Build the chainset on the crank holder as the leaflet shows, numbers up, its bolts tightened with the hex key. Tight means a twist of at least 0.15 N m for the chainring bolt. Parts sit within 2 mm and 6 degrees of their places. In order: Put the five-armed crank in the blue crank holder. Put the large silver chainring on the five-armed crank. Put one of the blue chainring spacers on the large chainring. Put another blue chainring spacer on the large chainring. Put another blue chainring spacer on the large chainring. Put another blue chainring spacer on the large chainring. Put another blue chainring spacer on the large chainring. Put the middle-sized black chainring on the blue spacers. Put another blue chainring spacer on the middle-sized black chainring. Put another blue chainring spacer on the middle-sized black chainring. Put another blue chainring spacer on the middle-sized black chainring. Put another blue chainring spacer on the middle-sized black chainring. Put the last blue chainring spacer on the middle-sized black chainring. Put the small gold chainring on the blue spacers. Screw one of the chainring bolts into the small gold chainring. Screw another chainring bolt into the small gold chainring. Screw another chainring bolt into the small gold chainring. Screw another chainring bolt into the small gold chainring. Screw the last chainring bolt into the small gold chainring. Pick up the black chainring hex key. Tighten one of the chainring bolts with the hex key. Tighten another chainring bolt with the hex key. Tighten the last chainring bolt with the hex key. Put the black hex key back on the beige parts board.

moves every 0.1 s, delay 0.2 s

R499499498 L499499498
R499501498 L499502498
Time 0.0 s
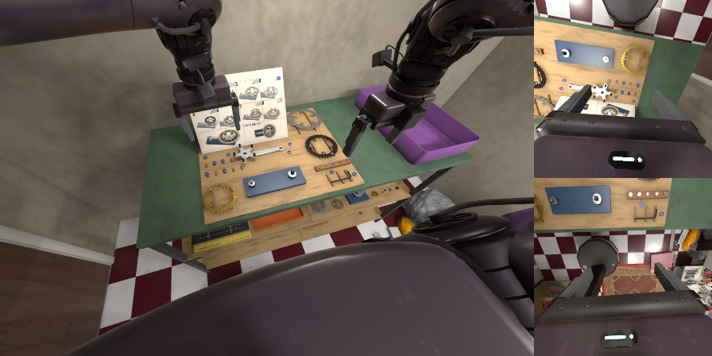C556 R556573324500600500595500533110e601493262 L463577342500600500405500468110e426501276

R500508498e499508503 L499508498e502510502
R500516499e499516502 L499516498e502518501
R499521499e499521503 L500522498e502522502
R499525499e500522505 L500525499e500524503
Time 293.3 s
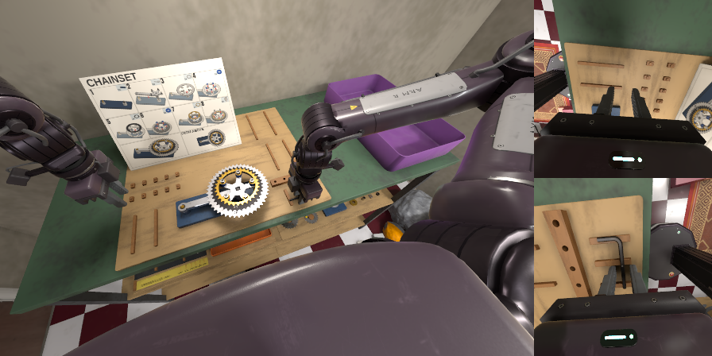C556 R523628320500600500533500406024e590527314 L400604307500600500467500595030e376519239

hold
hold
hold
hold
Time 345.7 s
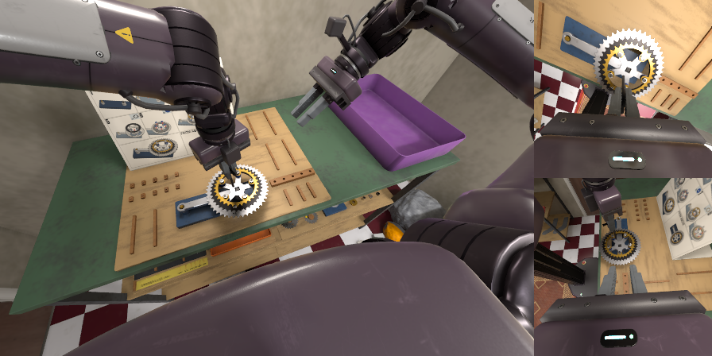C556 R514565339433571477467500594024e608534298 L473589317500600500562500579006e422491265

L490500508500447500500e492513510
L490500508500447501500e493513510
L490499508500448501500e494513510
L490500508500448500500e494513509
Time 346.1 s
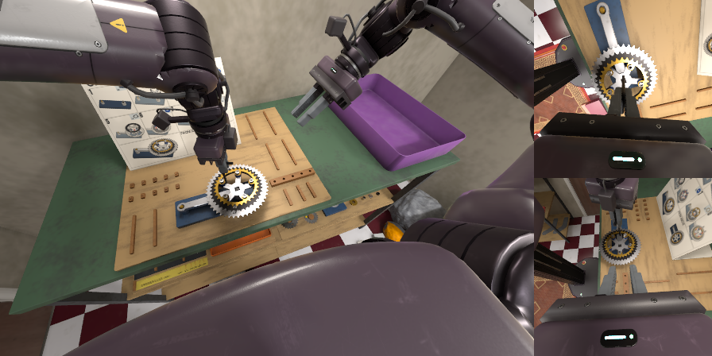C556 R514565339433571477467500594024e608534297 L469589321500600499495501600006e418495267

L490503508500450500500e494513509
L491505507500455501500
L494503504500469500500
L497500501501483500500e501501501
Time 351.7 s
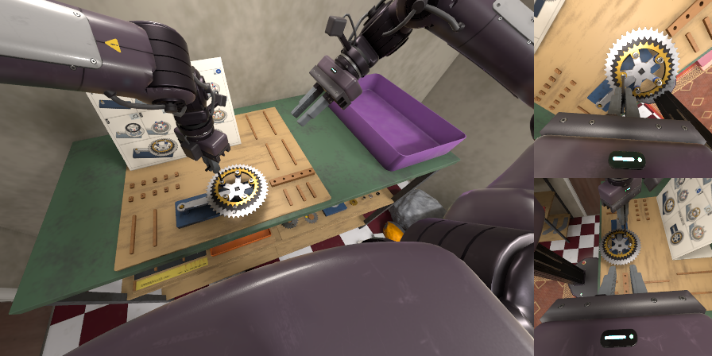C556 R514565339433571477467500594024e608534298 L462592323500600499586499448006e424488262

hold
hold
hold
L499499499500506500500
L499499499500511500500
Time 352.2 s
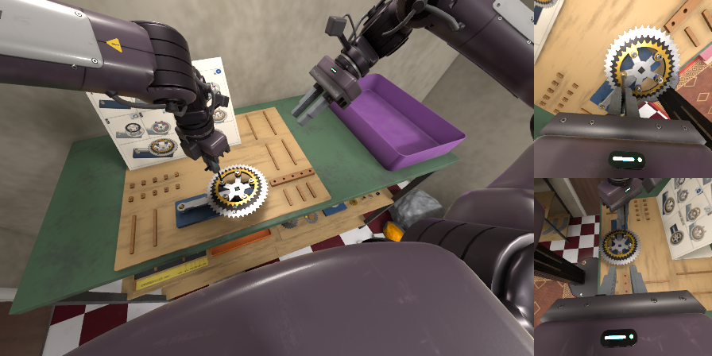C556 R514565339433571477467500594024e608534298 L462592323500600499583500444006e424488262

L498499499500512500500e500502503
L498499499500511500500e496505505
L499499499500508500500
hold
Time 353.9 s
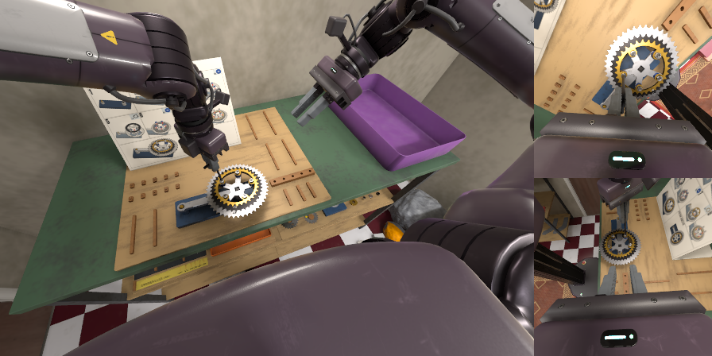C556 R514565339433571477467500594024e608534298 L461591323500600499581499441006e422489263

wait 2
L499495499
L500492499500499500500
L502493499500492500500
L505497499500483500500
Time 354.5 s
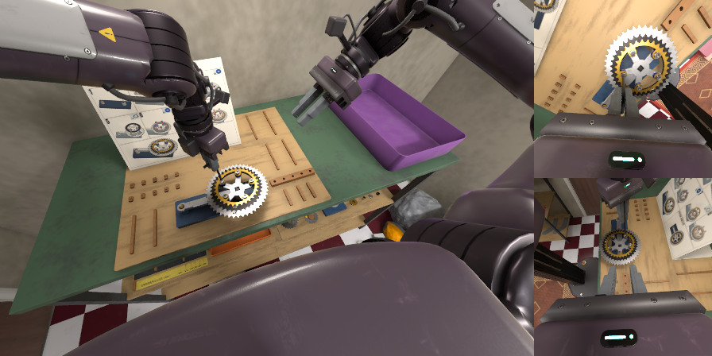C556 R514565339433571477467500594024e608534297 L462589323500600499581499441006e422489262

L510500499501470500500
L514500500501459501500
L516499500500454501500
L518499500500452500500e505512514
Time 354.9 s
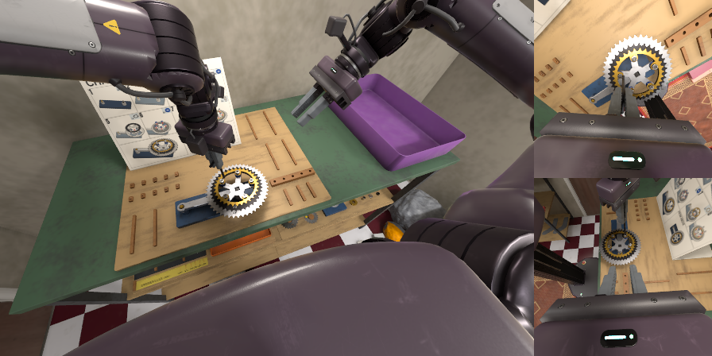C556 R515565339433571477467500594024e608534298 L465588324500600500596500473006e421490264

L518500500500451500500e506512514
L517500500500451500500e506513515
L517499500501451500500e507513515
L517499500501451501500e508513514
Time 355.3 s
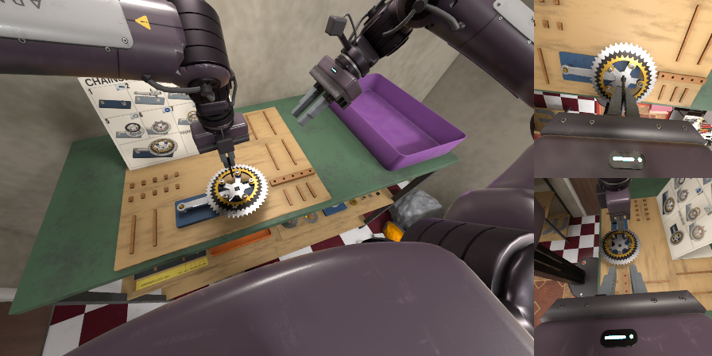C556 R514564339433571477467500594024e608534298 L473588324500600499589500546006e422495269

L517500500500451500500e510513514
L517500500500451500500e514507509
L516502500500454500500e514506508
L514504499500460500500e512506507
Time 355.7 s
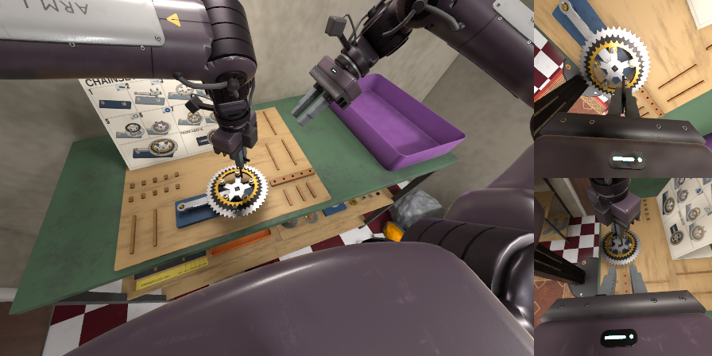C556 R514565339433571477467500594024e608534297 L481588325500600500533500594006e425501275

L509503499501472500500e511501503
L504501499501486500500e507499501
L501500499500494500500
hold
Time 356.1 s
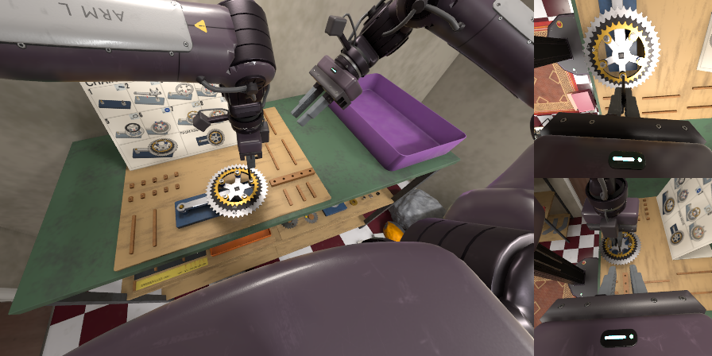C556 R514565339433571477467500594024e608534297 L487590325499600500480500598006e430502277

hold
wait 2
L500500498
L500501498500501499500
L499503498
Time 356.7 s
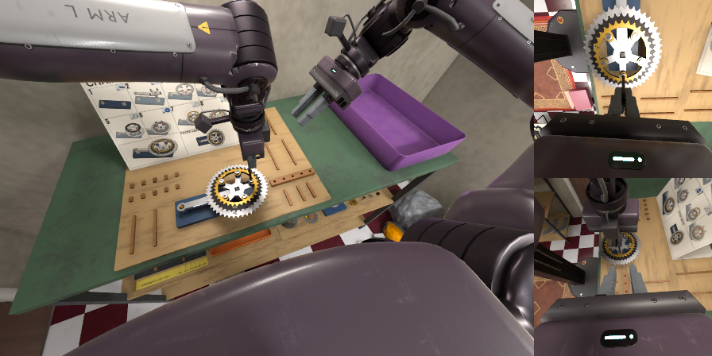C556 R514565339433571477467500594024e608534297 L487590325499600500479500598006e431502277

L499503498
L499503498
L499503499
hold
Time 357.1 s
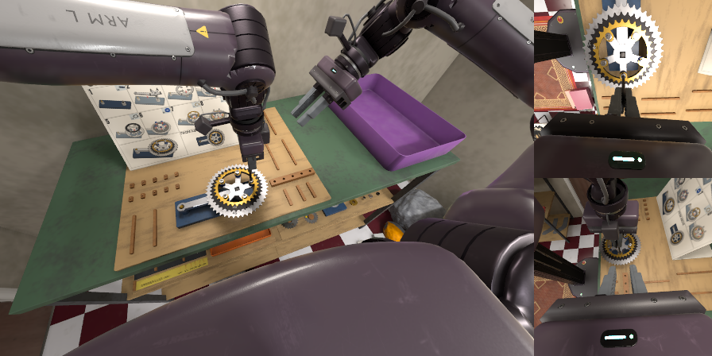C556 R514565339433571477467500594024e608534297 L487591325500600499480501598006e430503278

hold
hold
L499499498501506500500
L499499498501511500500
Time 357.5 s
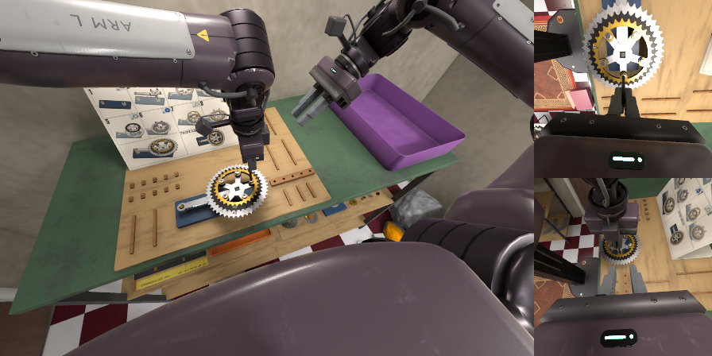C556 R514565339433571477467500594024e608534298 L487592325500600499480501598006e430503278

L499499498500513500500
L499499498500513500500
L499499498501508501500
L499499498501504501500
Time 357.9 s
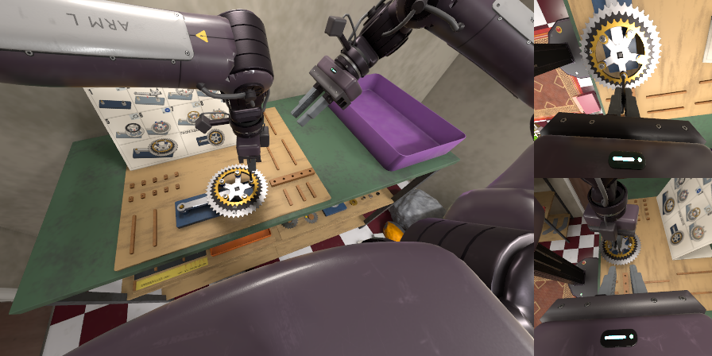C556 R514565339433571477467500594024e608534298 L487592325501600499495501600006e430502278

hold
hold
hold
L500499499500497501500
L500499499500490501500
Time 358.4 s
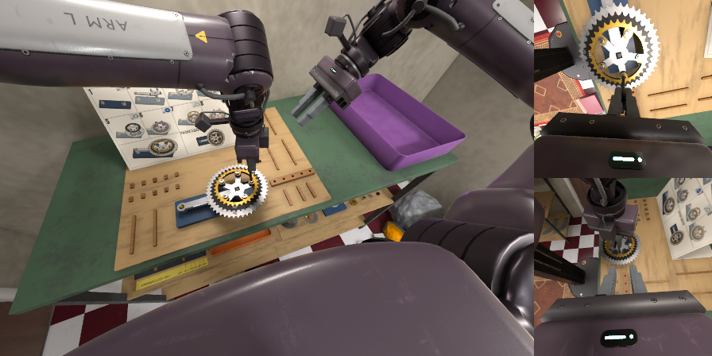C556 R514565339433571477467500594024e608534297 L487592325501600500499500600006e430502277

L500498499501489500500
L499497499501494500500
L499496499
L499495499
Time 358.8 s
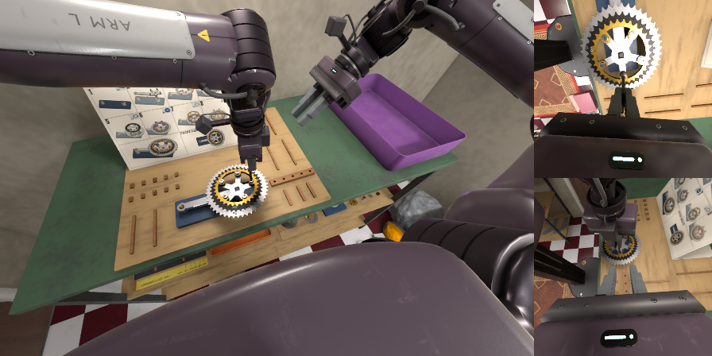C556 R514565339433571477467500594024e608534297 L487592325500600500487500599006e430503278

L499496499
hold
hold
L499493498500499500500
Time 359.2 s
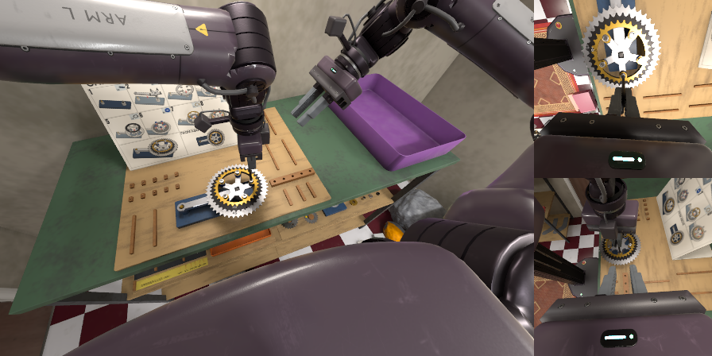C556 R514565339433571477467500594024e608534297 L487591325500600500487500599006e430502277

L497488496500497500500
L486491489500489500500e487496494
L473497481500480500500e473497490
L464499475500473499500e465495484
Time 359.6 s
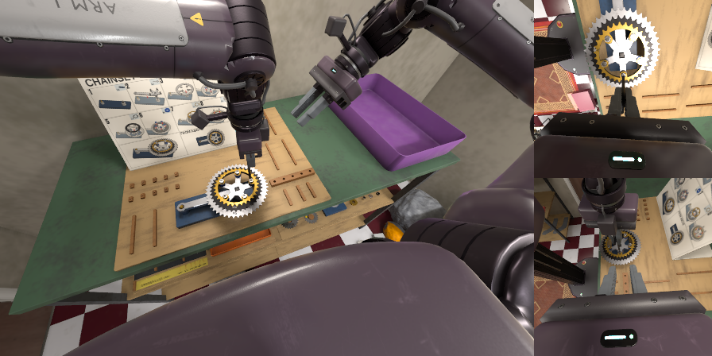C556 R514565339433570477467500594024e608534297 L484587323499600500478500598006e427501275

L462500473500470500500e464497482
L472504480499478500500e475502490
L486508489499489500500
L496506495
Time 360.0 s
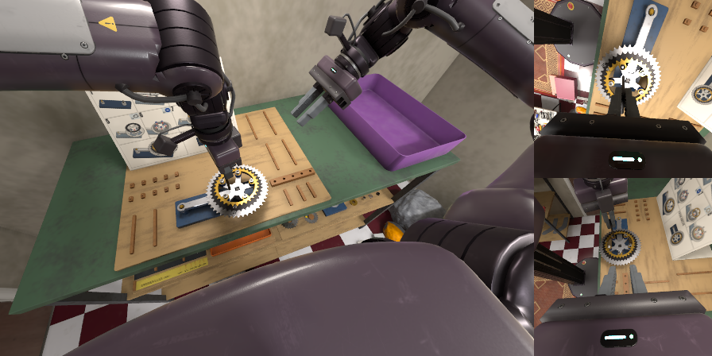C556 R514564339433571477467500594024e608534298 L471588315500600501445499584006e415499270

hold
hold
hold
hold
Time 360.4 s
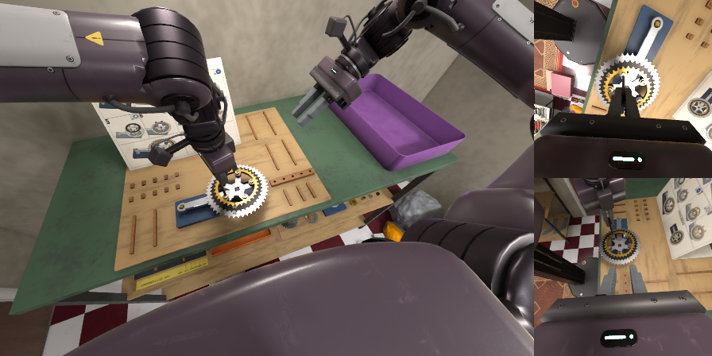C556 R515565339433570477467500594024e608534297 L469590313500600500440500580006e410501269

hold
L499500499
L499502499
L498503498500499500500
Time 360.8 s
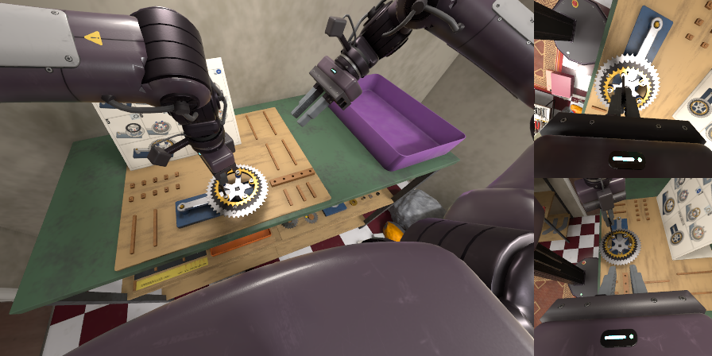C556 R515565339433571477467500594024e608534298 L469590313500600500440500580006e411501269

L498503498
L499503499
L500503499
L500504499
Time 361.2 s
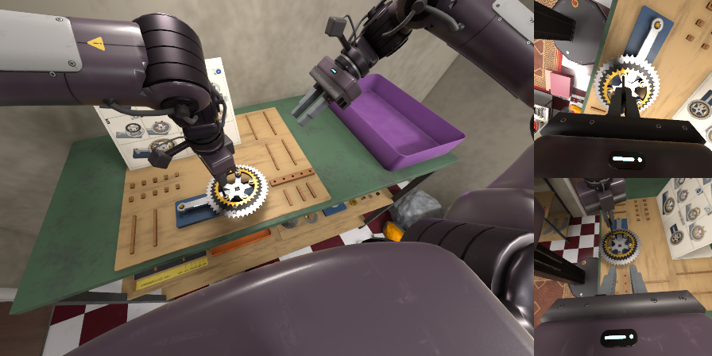C556 R515565339433571477467500594024e608534298 L468591313500600500440500580006e410501269

L499500499
hold
L500500499
hold
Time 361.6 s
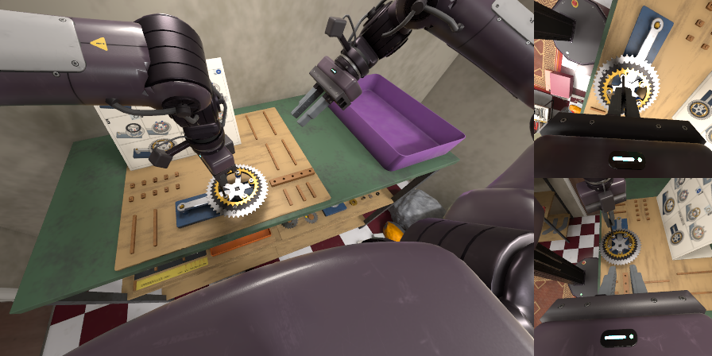C556 R514565339433571477467500594024e608534298 L468591313500600500440500580006e410501269

L500500498
hold
hold
L500499498
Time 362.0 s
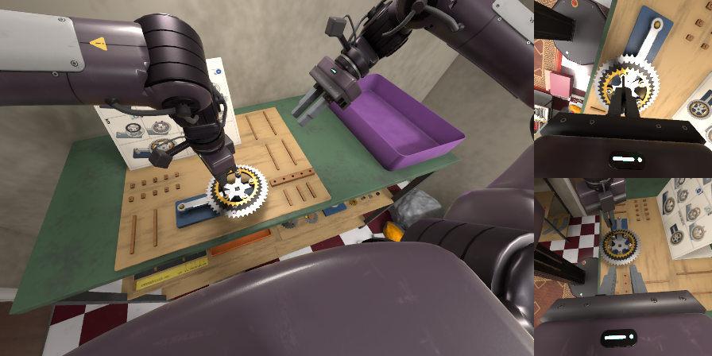C556 R515565339433571477467500594024e608534298 L469591313500600500440500580006e410501269

L500498498
L499497499
L499496499
hold
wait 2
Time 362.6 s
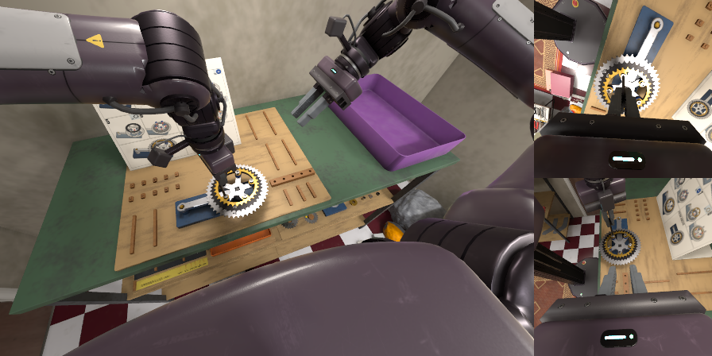C556 R515565339433571477467500594024e608534298 L469590313500600500440500580006e410501269

hold
L499500498
L499502498
L500503498
L500503498
L499504498
